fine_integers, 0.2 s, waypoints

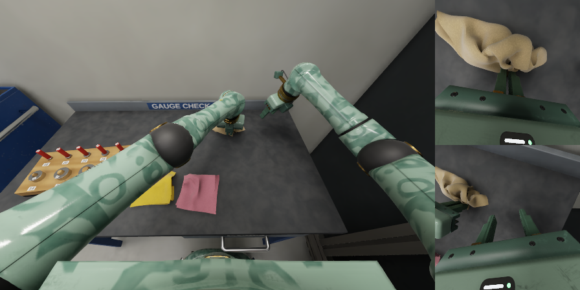R 648 -221 931, 32 19 -93, 51 -86 0, 49. L 625 -58 835, 24 -4 -97, -15 -99 0, 7. Base. Head 0 52. Camera 150 0 1344, 62 0 -79, 0 -100 0
64841,-22070,93145,-28841,-7822,-5583,4940,62497,-5784,83546,30865,-2332,3880,659,0,0,0,-10,9060

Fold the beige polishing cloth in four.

64878,-22071,93130,-28842,-7821,-5579,4940,62476,-5674,83296,30913,-2308,3884,779,-2,2,-1,-17,9058
